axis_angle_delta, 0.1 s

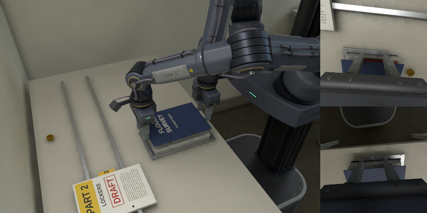R 354 22 809, -3 -1 -100, 3 100 -1, 47. L 590 15 807, 1 0 -100, -3 -100 0, 46. Base. Camera 825 677 1510, -31 -69 -65, -91 41 0

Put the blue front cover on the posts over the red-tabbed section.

right position: 0.7 0.2 -0.9; rotation: 0.38 -0.91 -0.17 1.3; gripper: 4.6
left position: -0.6 0.0 -1.1; rotation: 0.08 0.98 -0.17 1.2; gripper: 4.6
base: 0.0 0.0 0.0
